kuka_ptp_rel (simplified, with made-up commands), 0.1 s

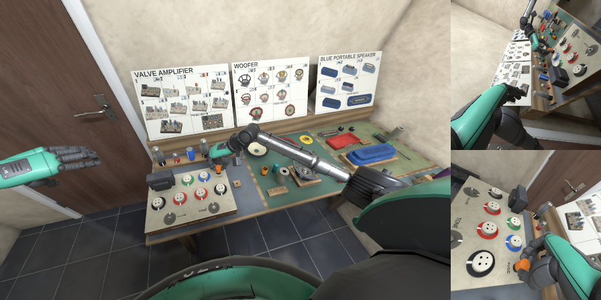R joints 36 41 -50 101 64 -60 -21, 453 -88 95, -1 -1 -100, 47 88 -1, 16, tips 15 33 124, 24 64 125, 6 65 125, -10 40 57, -21 40 52. L joints -11 47 25 115 92 -68 -76, 432 333 241, 52 -7 -85, -28 93 -25, 96, tips 15 12 123, 21 -106 124, 4 -106 125, -13 -107 122, -28 -104 102. Torso joints 366. Base. Head -14 46. Camera 88 -20 603, 66 -17 -73, -25 -97 1

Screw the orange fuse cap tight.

R: PTP_REL {A1 -1.16, A2 0.08, A3 0.30, A4 1.55, A5 -4.29, A6 0.06, A7 6.03}
R: GRIP(1.1)
L: PTP_REL {A1 -0.04, A2 -0.01, A3 0.03, A4 0.06, A5 -0.01, A6 0.00, A7 0.03}
